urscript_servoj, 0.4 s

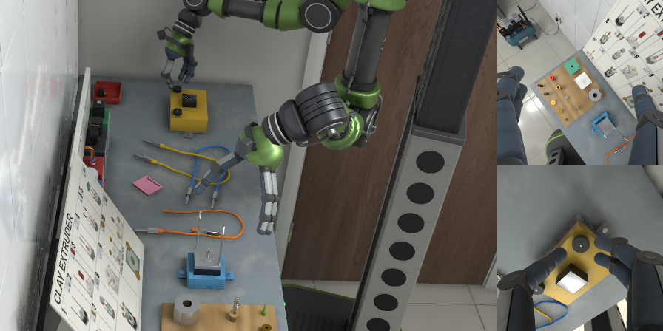R joints 7 14 71 37 -74 101, 569 -222 84, -1 -3 -100, -44 -90 3, 33, tips 0 -25 145, 12 25 146, -12 25 146. L joints 80 -6 136 48 -102 86, 249 584 364, 23 51 -83, 91 -42 0, 126, tips 0 75 145, 12 -74 147, -12 -74 147. Torso joints 844. Base. Camera 91 1661 1281, 10 -79 -60, -97 -21 12
servoj([0.1271, 0.2385, 1.2362, 0.6532, -1.2920, 1.7684]) # right
rq_move(189) # right
set_thumb([0.000, -0.025, 0.145]) # right
set_index([0.012, 0.025, 0.146]) # right
set_middle([-0.012, 0.025, 0.146]) # right
servoj([1.3926, -0.1105, 2.3770, 0.8447, -1.7868, 1.4952]) # left
rq_move(0) # left
set_thumb([0.000, 0.075, 0.145]) # left
set_index([0.012, -0.074, 0.147]) # left
set_middle([-0.012, -0.074, 0.147]) # left
set_torso([0.844])
set_base([0.000, 0.000, 0.0000])

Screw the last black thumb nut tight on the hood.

servoj([0.1300, 0.0912, 1.5954, 0.7118, -1.4493, 1.6448]) # right
rq_move(187) # right
set_index([0.012, 0.025, 0.147]) # right
servoj([1.3938, -0.1103, 2.3774, 0.8455, -1.7878, 1.4949]) # left
set_base([0.000, 0.000, 0.0003])
